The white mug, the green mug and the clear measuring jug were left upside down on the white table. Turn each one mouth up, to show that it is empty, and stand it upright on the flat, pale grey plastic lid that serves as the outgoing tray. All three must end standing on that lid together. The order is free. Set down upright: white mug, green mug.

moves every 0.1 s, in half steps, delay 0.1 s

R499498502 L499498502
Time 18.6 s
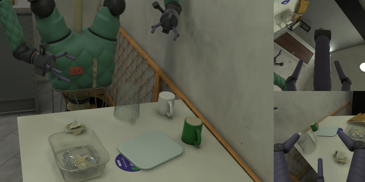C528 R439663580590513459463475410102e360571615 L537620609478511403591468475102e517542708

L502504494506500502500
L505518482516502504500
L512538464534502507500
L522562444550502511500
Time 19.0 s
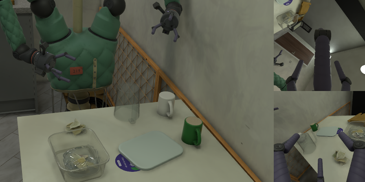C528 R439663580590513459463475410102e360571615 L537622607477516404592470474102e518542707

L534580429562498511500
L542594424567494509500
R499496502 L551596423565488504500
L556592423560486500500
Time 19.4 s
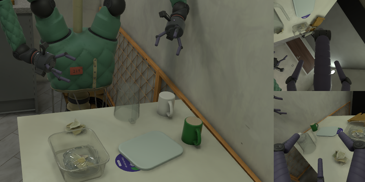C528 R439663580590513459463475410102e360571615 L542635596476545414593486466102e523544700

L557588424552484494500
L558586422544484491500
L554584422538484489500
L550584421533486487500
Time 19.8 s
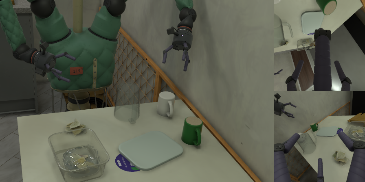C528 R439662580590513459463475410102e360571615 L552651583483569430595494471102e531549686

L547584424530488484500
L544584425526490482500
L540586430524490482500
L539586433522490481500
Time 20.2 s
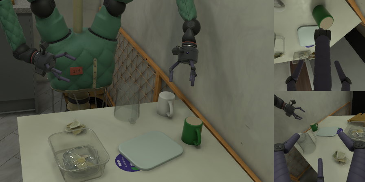C528 R439662580590513459463475410102e360571615 L560665570493581442596491475102e536558670

L539588438521488480500
L539584442519486479500
L537576450514484480500
L531560458510484480500
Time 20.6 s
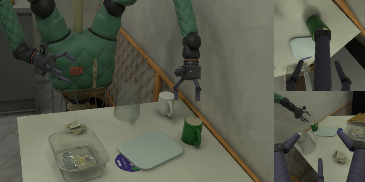C528 R439663580590513459463475410102e360571615 L566679559505587452597483480102e538570655

L522540472506486485500
hold
hold
L503500503
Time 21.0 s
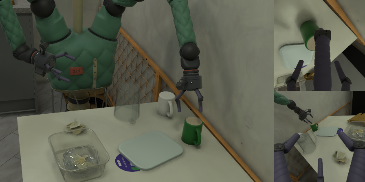C528 R439663580590513459463475410102e360571615 L569686554514588455596477486102e537579647

hold
hold
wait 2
L499496504
L498494506
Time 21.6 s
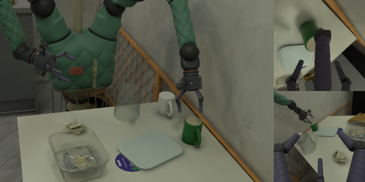C528 R439662580590513459463475410102e360571615 L570686554515588455596477486102e537579647

hold
hold
hold
L500500500
L503514493
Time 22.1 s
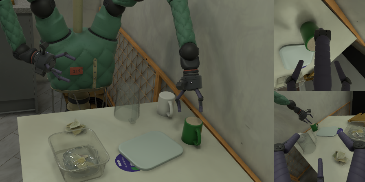C528 R439662580590513460464475410102e360571615 L570686554515588455596477486102e537578647

L507530481
L510548474
L512556468
L512558470
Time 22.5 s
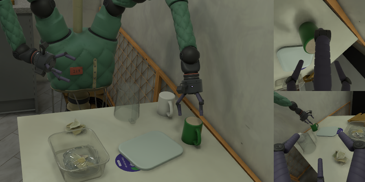C528 R439662580590513459463475410102e360571615 L570690552515588456596477486102e537583645

L510554474
L507546477
L505538481
L503524486
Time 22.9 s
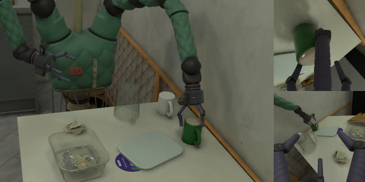C528 R439662580590513459463475410102e360571615 L572700547515588456596477486102e538593640

hold
hold
L499498502500500500469
hold
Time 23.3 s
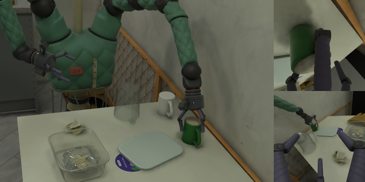C528 R439662580590513459463475410102e360571615 L573703545515588456596477486102e538597638

hold
hold
hold
hold
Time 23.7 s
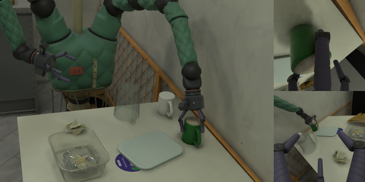C528 R439662580590513459463475410102e360571615 L573704545515588456596477486090e538597638

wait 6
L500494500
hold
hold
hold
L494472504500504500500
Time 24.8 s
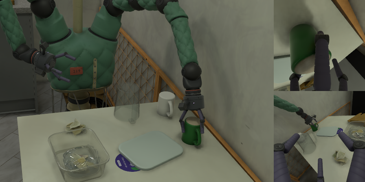C528 R439663580590513460464475410102e360571615 L573704545515588456596477486089e538597638

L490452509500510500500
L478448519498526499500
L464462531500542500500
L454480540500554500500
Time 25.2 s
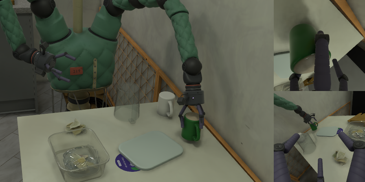C528 R439662580591513460464475410102e360571615 L571698546512588454595476478090e538593640

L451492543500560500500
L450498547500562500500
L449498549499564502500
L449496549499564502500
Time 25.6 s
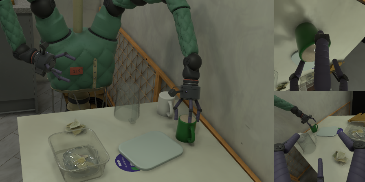C528 R439663580591513460464475410102e360571615 L564697553497588453582476449091e540587645

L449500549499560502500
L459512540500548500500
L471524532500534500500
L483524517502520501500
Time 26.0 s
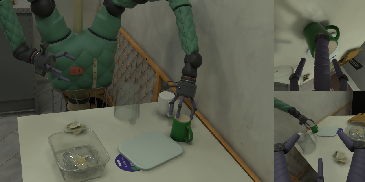C528 R439662580591513460464475410102e360571615 L556697561482588456563476426087e542585648

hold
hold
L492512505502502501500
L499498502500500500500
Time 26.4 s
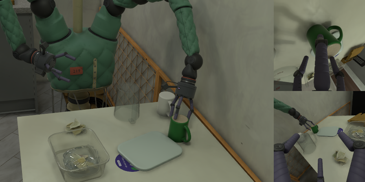C528 R439662580590513460464475410102e360571615 L556699561480588457558475423073e543586648

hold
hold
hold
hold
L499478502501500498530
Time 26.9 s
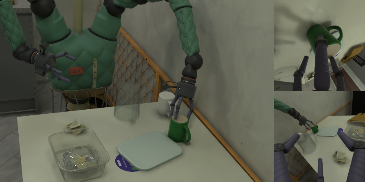C528 R439663580590513459463475410102e360571615 L556699562480588456559475423072e543586648

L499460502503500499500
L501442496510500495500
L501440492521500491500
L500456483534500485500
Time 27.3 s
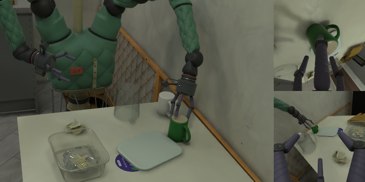C528 R439662580590513459464475410102e360571615 L556694561480589458558476422072e542583649

L502476477544498481500
L504496474550498476500
L506508474551498475500
L503514480543498478500
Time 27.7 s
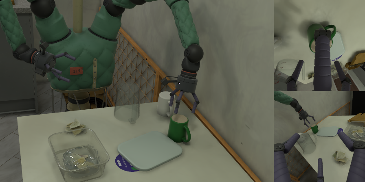C528 R439663580590513459463475410102e360571615 L556689558488597478557488418102e536584642

L503512486532498483500
hold
L501502498
hold
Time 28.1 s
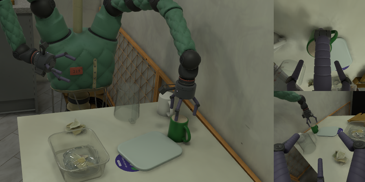C528 R439663580590513459463475410102e360571615 L557692555499600498557499418102e530595632

L499498502501500498500
hold
hold
hold
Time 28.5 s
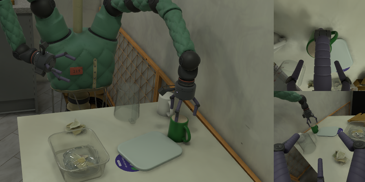C528 R438662580590513459463475410102e360571615 L557692555500600499557499418102e529595631

L497512503
L497528503
L496544505
L499548504
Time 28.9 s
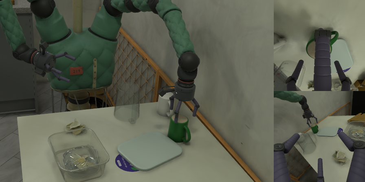C528 R438662580590513459463475410102e360571615 L556694555500600499557499418102e529596631

L500546504
L501538503
L499526504
hold
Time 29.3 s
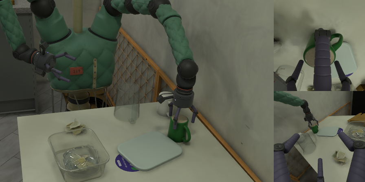C528 R439663580590513460464475410102e360571615 L556702555500600499557499418102e530601630

hold
L499498502500500500460
L499498502500500500460
L499498502500500500460
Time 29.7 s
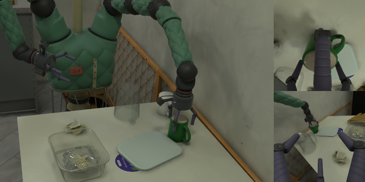C528 R439662580590513460463475410102e360571615 L556704555500600499557499418102e530602629

hold
L499496502500500500460
L499496502500500500466
hold
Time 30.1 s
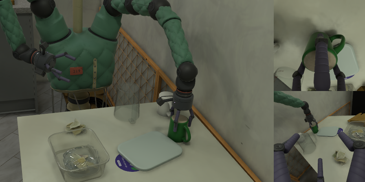C528 R439662580590513459463475410102e360571615 L556704555500600499557500418076e530603629

hold
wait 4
L499482508500510500500
L499472513500524500500
L500470522498544499500
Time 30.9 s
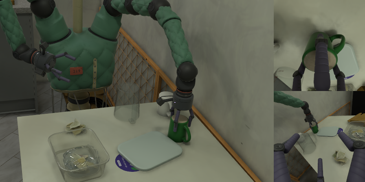C528 R439663580590513460463475410102e360571615 L556704555500600500556500417076e530602629

L501478526498560499500
L500488532500570500500
L502492533500574500500
L502492533500576500500
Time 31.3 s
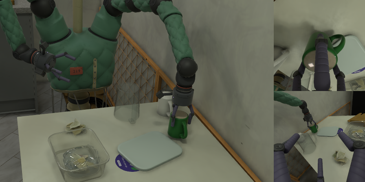C528 R439662580591513460464475410102e360571615 L556701559500600499530499404076e531597632

L500494534500576500500
L500494534500576500500
L500496534500574500500
L501502530498568499500
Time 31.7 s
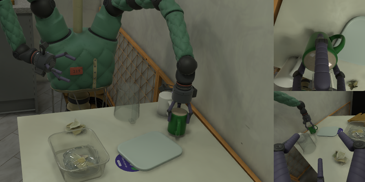C528 R439662580591513460464475410102e360571615 L556700564499600499487499401076e533593635

L501508526498558499500
L499506519500538500500
hold
hold
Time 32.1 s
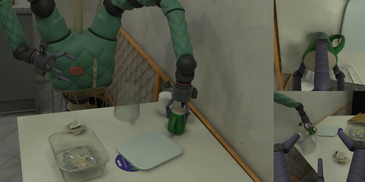C528 R439662580591513460464475410102e360571615 L557702568499600499454499411076e534591637

hold
hold
L499502502
L499510502498500499526
L499510502
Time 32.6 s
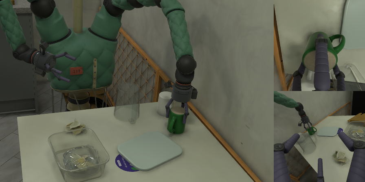C528 R439662580590513460464475410102e360571615 L557702568499600499452499413076e534591637

hold
hold
hold
hold
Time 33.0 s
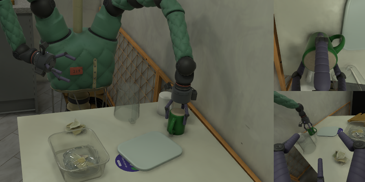C528 R439662580590513459463475410102e360571615 L557704568500600499452499413087e534592637

hold
hold
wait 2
L499474502
L499450502
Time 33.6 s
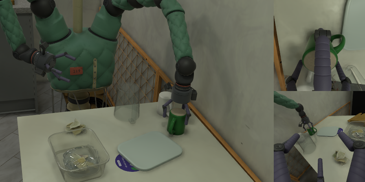C528 R439663580590513460463475410102e360571615 L557704568500600499452499413102e534592637

L499416502
R502498501500500500460 L498392506
R516506498508496497460 L491380522494496504500
R538516491517492494460 L483380545489490506500
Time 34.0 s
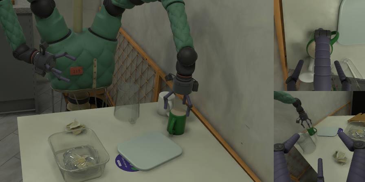C528 R439663580591513460464475410102e360571615 L556691569500600498452499413102e533585640

R568532479534484490500 L474386573479484511500
R595544470548478486460 L465392596471478514500
R614556465561472485460 L459398611468476517500
R626562463570468484471 L456400618465474519500
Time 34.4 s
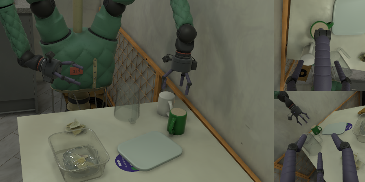C528 R450668576595514471471496404063e365576608 L552673580495599486460485410102e533565655

R631564461576464486500 L456400620465474519500
R633566461581462491500 L458400621465474519500
R633566461584460498500 L458400621466474521500
R631566465587460503500 L458400619466476521500
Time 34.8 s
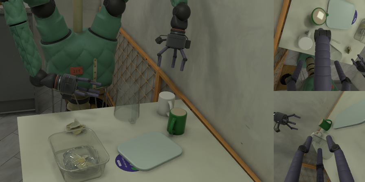C528 R471679570599513498493538408043e380589594 L545657599489593465476463410102e528547681

R623564470586460512500 L460402613467476519500
R611562479580464514500 L461410605468478517500
R585554490561474513500 L468426584473482513500
R561544502541484510500 L475446563481488510500
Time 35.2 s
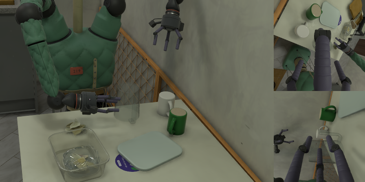C528 R491690565596512526508576436043e399607586 L539641617486583446492445417102e515537707

R535526505 L486468537
L493484519496498505500
hold
hold
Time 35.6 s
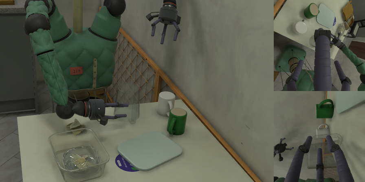C528 R498695565594511533508584447043e407617585 L537636623485579441497440420102e507534716

L497496503500500500500
hold
hold
L499496502
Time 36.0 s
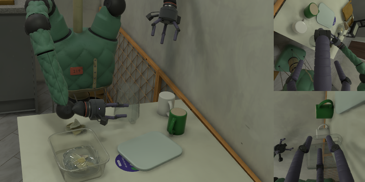C528 R498695565594511532508584447043e407617585 L537636623485579441498440420102e507534717

hold
R495494502
hold
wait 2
L497498501
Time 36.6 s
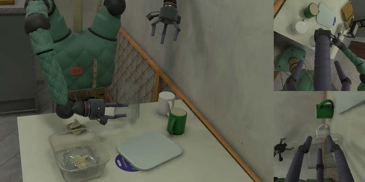C528 R497694565594511532508584447043e407617585 L537636623485579441498440420102e507534717

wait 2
R514502508
R529508513
R542512518
R546514520
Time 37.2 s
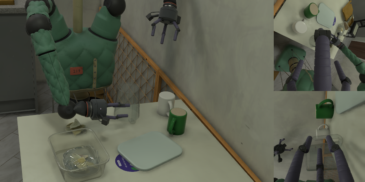C528 R500695566594511532508584447043e408617585 L537636623485579441498440420102e507534717

R547510518
R545506517
R541504516
R535502516502500501500
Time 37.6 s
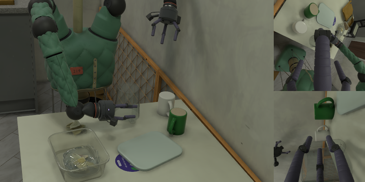C528 R508698569594511532508584447043e414620587 L537636623485579441498440420102e507534717

R522500511
R510498506
hold
R499496502498500499460
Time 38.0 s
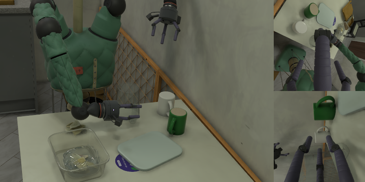C528 R512698570594511533508585447043e417621588 L537636623485579441498440420102e507534717

R497496501498500499460
R497496501500500500460
hold
R497498501500500500469
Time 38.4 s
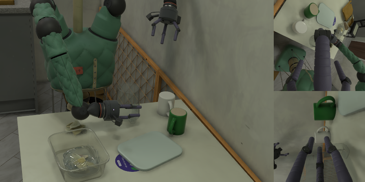C528 R512698570594512533508584447023e417621588 L537636623485579441498440420102e507534717

hold
hold
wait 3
R497472501
R498446499494502498500
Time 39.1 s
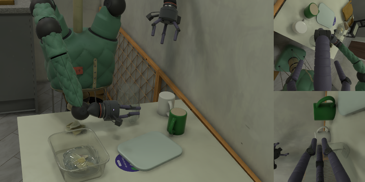C528 R512698570594512533508584447016e417621588 L537636623485579441498440420102e507534717

R502408488468510490500
R507384477439518481500
R510374468409526475500
R513376462392528475500
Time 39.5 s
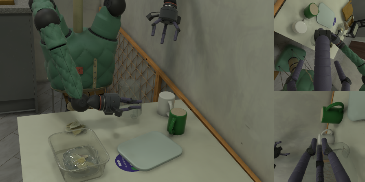C528 R513687569596512526509575434016e416610588 L537636623485579441498440420102e507534717

R516390459382528482500
R518408453378528487500
R525432447376526495500
R530454439375526501500 L497496501
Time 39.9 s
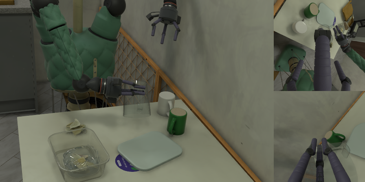C528 R515669562599510503501520402016e414593594 L537636623485579441498440420102e507534717

R538480429375524507500
R543502422375522514500
R546524426375520518500
R546540432375522523500e552574499
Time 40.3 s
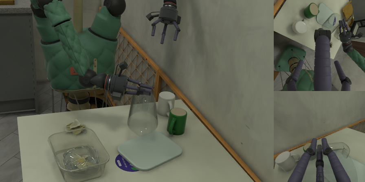C528 R522664551598507484489451414016e418593597 L537636623485579441498440420102e507534717

R543556444376522527500e554584499
R543568455377524530500
R538578463376526533500
R532586472377528536500
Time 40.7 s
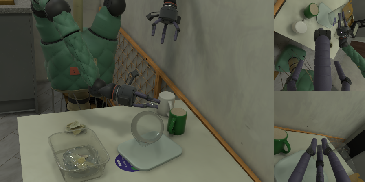C528 R529673540595503468492406468016e426605597 L537636623485579441498440420102e507534717

R526590478382530538500
R517590483394528536500
R510584491423522526500
R501570496456512515500
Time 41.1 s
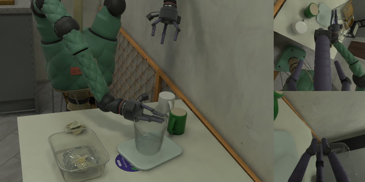C528 R535687535589496454512406533015e434625600 L537636623485579441498440420102e507534717

R497546501
R497522501
hold
hold
